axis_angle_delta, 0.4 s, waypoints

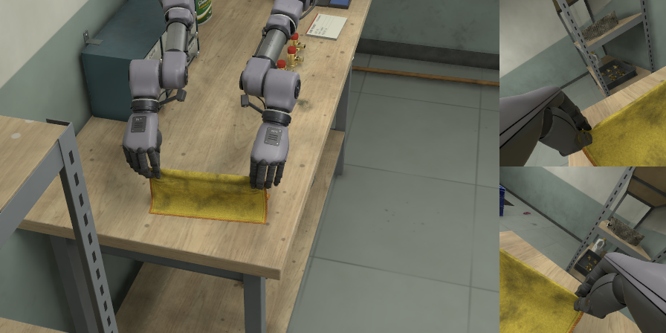R 683 -114 99, 12 12 -98, 99 2 12, 0, tips 14 39 125, 21 51 126, 5 51 125, -11 47 122, -28 48 109. L 682 122 98, 12 -12 -99, -99 2 -12, 0, tips 15 -38 124, 21 -52 126, 5 -50 125, -11 -47 122, -28 -49 109. Base. Camera 1872 329 1136, -76 -14 -63, -17 99 -2

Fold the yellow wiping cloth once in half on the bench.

right position: 5.6 -0.1 4.0; rotation: -0.04 -0.99 -0.10 3.1; gripper: 0.0; thumb: 0.3 2.2 -0.8; index: -0.1 -1.2 -0.4; middle: 0.0 -0.4 -0.2; ring: 0.0 0.1 0.0; little: 0.0 0.0 0.0
left position: 5.5 0.0 4.1; rotation: -0.02 -1.00 -0.02 3.2; thumb: 0.1 -0.9 -0.3; index: -0.1 0.8 -0.3; middle: 0.0 0.2 0.0; ring: 0.0 0.0 0.0; little: 0.0 0.0 0.0
